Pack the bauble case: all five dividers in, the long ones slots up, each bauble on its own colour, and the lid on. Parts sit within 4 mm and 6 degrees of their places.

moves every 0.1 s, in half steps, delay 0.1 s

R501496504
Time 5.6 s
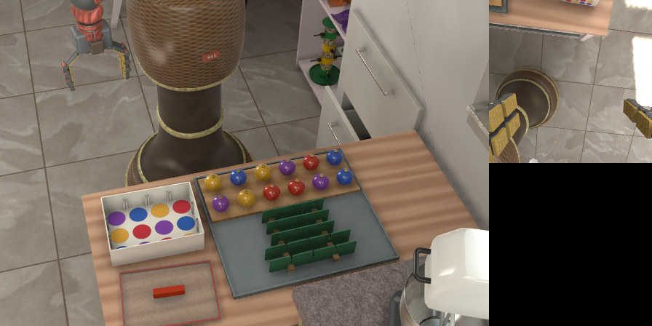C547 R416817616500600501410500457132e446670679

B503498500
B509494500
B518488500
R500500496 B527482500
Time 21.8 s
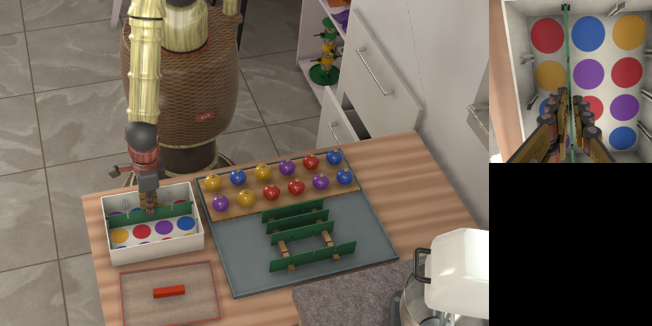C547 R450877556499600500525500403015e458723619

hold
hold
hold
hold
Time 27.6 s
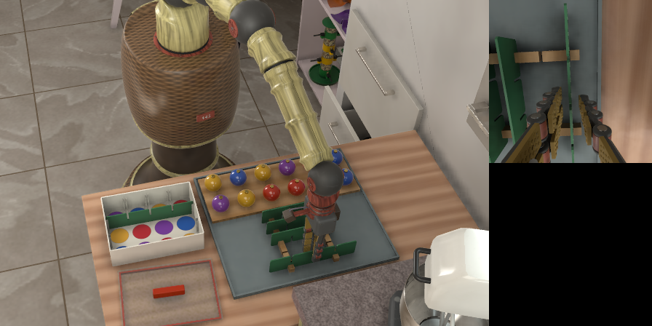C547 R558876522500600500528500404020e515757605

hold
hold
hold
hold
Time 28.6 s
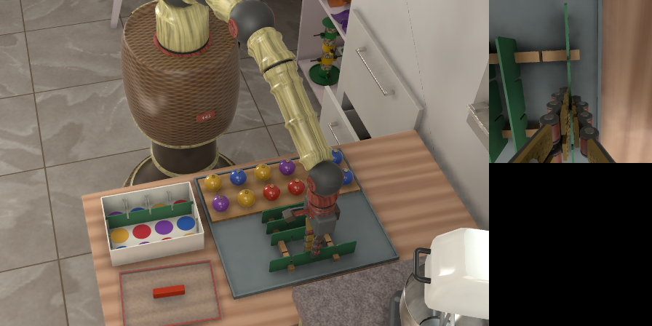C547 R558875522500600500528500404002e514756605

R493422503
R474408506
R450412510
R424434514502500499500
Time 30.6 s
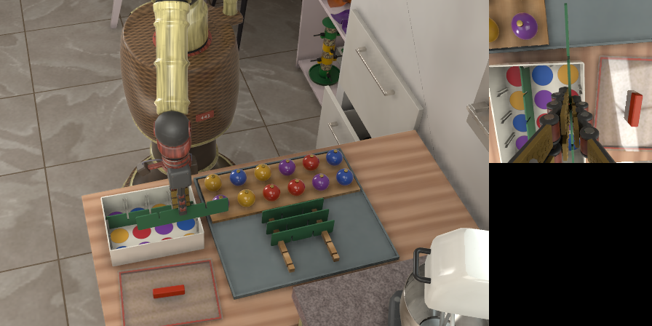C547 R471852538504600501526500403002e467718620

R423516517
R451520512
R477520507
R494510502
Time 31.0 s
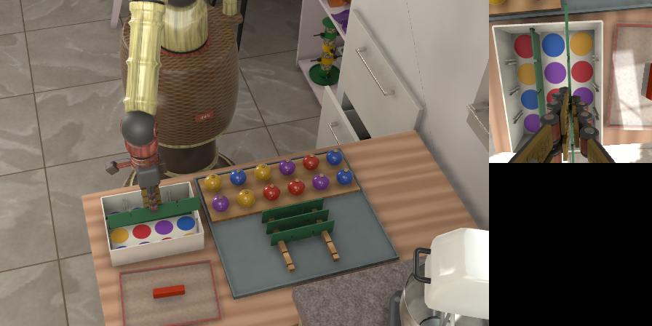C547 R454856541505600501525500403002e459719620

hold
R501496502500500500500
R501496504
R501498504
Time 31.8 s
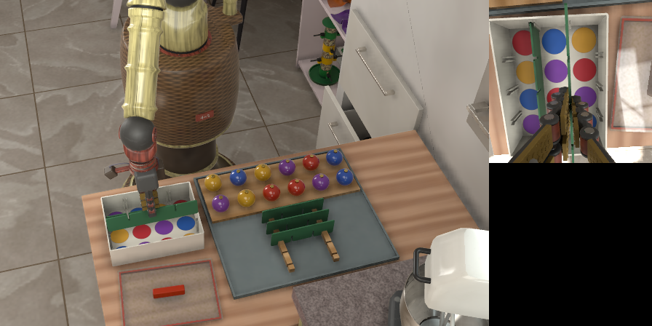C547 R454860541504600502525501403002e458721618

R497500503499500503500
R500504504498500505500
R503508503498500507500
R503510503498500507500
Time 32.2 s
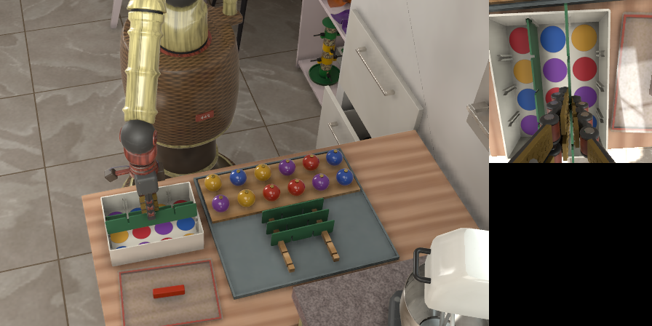C547 R453863541502600501525500403002e459722618

R503514503
R501518504
R501524504
R501530504
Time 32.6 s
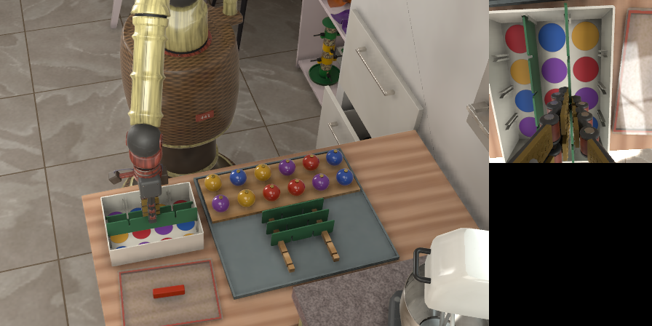C547 R454866541499600501525501403002e460724617

R501536504
R501536502
R501528502
R501516502500500500514
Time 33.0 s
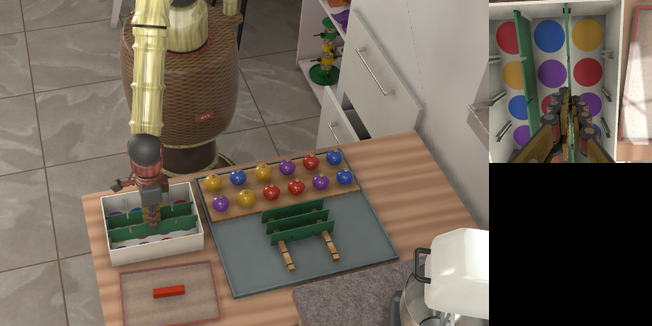C547 R454874541500600501525501403002e460728613

hold
hold
hold
hold
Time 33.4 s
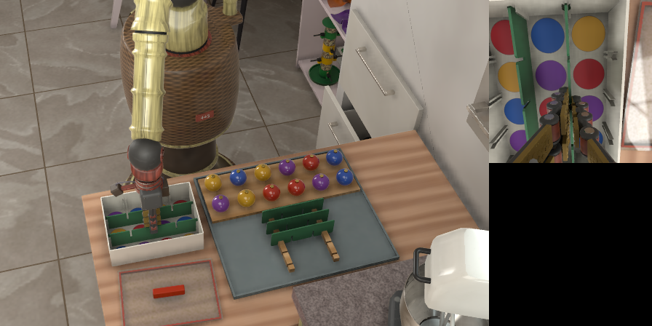C547 R454876541500600501525501403002e459730612

hold
hold
hold
hold
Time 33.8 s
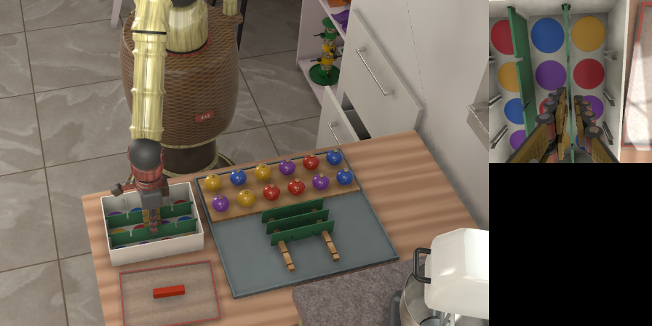C547 R454876541500600501525501403018e460730612

hold
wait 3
R501498504
R504498505
hold
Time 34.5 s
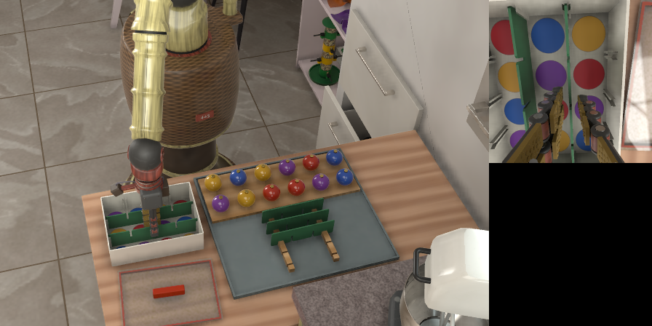C547 R454877541500600501525501403020e460730612

hold
hold
R501484502
R501468502
R508442503
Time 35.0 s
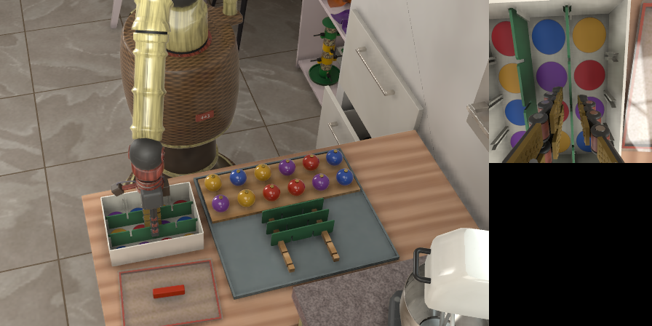C547 R454876542500600501525501403020e460729613

R518426508500500500503
R547426512500498500503
R575442516500498500503
R597466519500500500503
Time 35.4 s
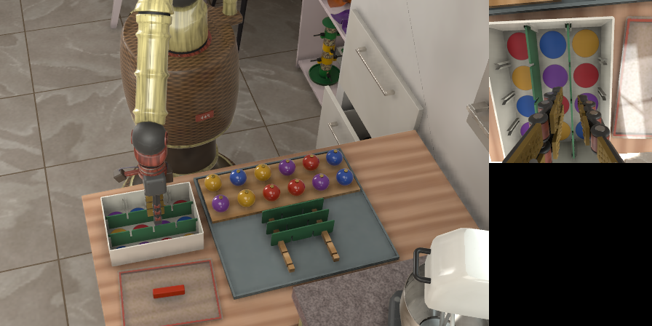C547 R461862543500600500525500403020e465719620

R604486520502500499503
R607496521502498499500
R605496522
R605496524
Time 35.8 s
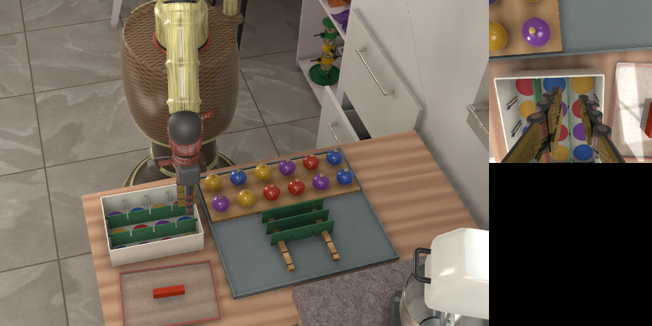C547 R482859547499600501526501403023e476717623

R605496524499498498500
R607496523
R607496521
R605498522
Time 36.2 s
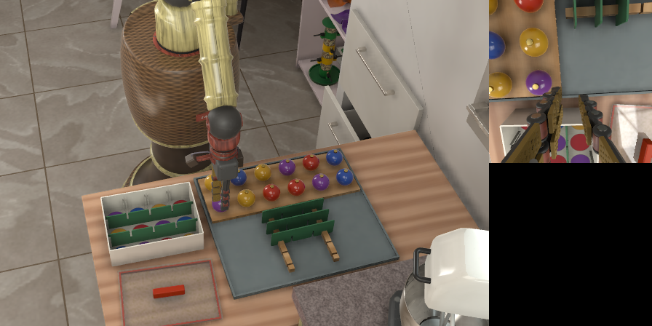C547 R505859551499600500527500404023e487717625

R605498522501498497500
R605496522
R602496521
R595502519
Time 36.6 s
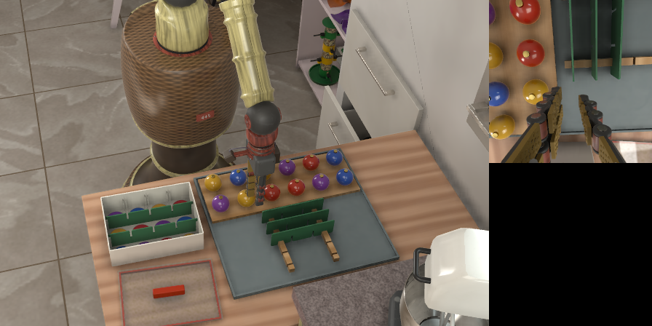C547 R527859556499600501528501404023e498719627

R582508518
R556512511499498498500
R528512506
R508506503
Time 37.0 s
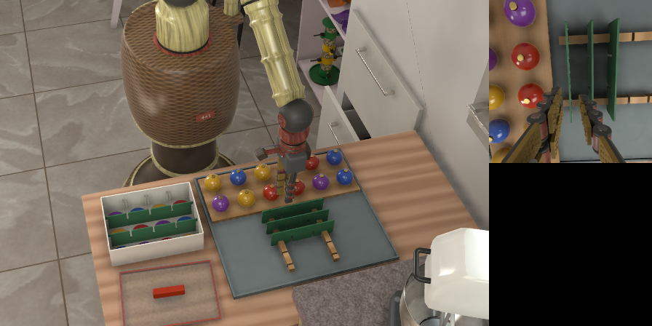C547 R543861558499600500528501404023e505722627

hold
hold
hold
hold
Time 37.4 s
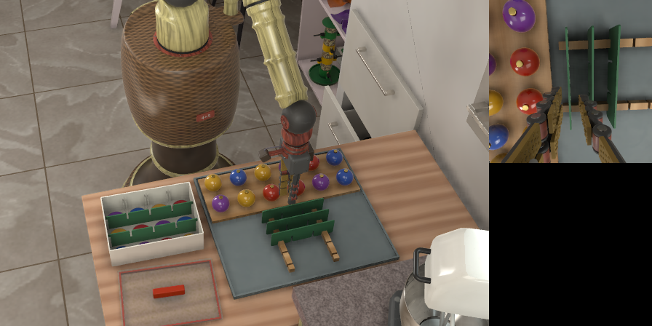C547 R543862559500600500529500404023e505722627

hold
R496496500
R495496498
hold
hold
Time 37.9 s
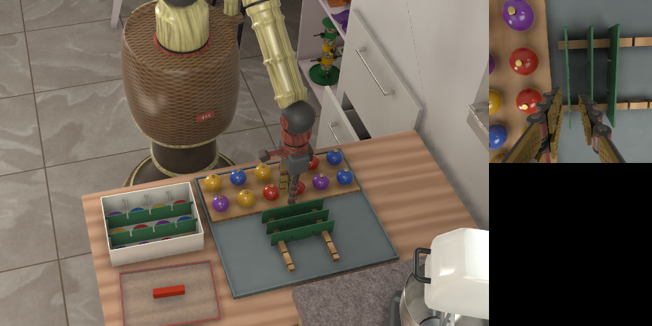C547 R543862558500600500529500404023e505722627

hold
R501504504
R505514507
R510530509
R514540510
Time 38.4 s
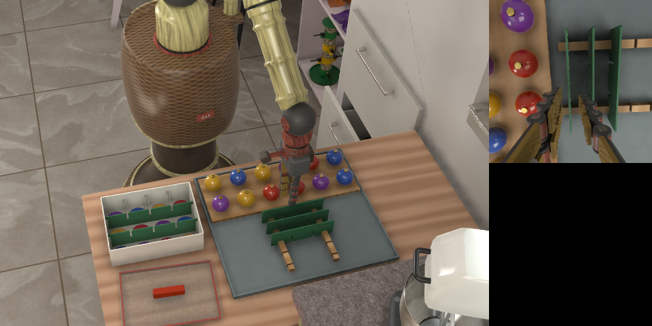C547 R544865559500600500528500404023e506723627

R512542508
R507538506
R501528504
R499518503
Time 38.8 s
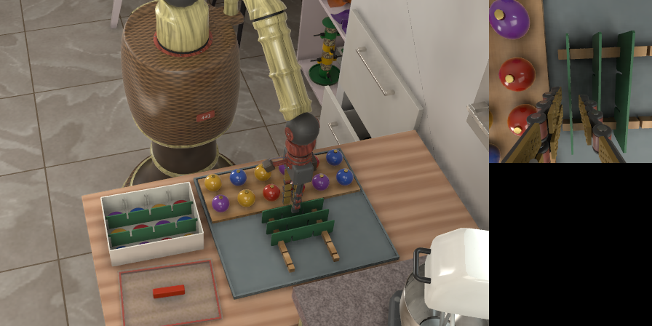C547 R547874560499600500529501404023e509730624

R498508501
hold
hold
R499496503499500498477
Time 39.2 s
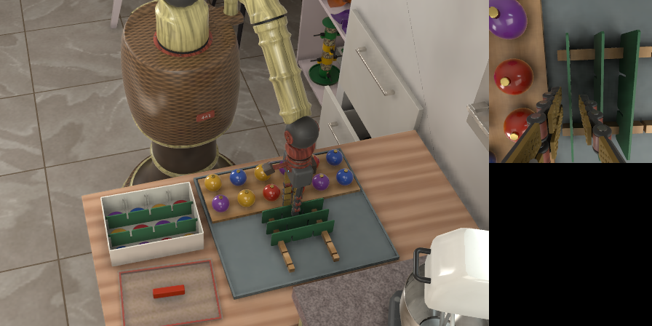C547 R547876560500600500529500404023e510731623

hold
R496496501
Re509504484
hold
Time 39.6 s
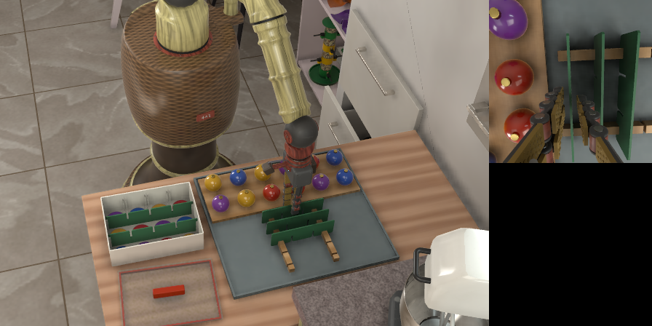C547 R547876560500600500528500404014e509730623

hold
hold
hold
hold
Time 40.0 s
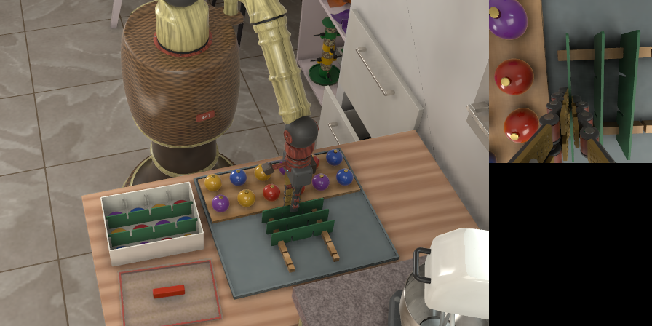C547 R547876560500600500529500404002e510730623

hold
R498484501
R498468501
R496440501500502500500
R492420501500504500500
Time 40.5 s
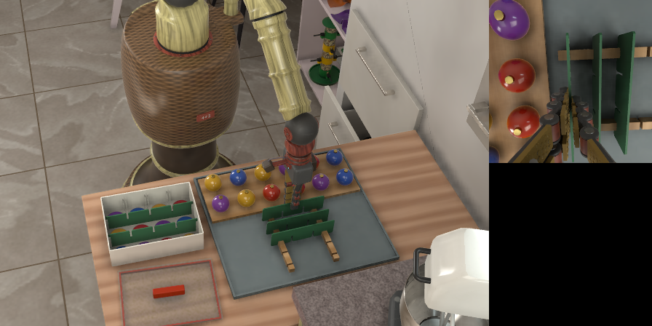C547 R547870560500600500528500404002e508726625

R473408495500510500500
R448412494502520499500
R426436492502530499500
R414464488502534499500
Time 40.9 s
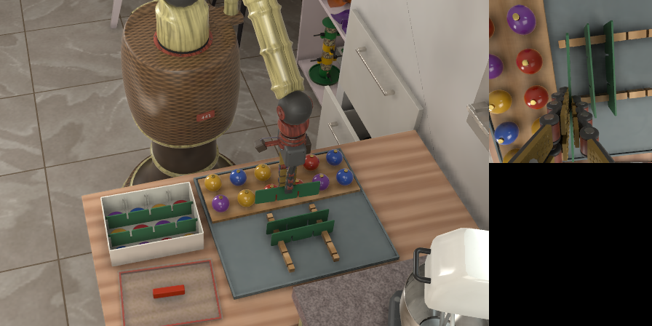C547 R540854559501600500518500402002e503718630

R410486487502536499500
R410494487500538500500
R408498490500538500500
R408498490500538500500
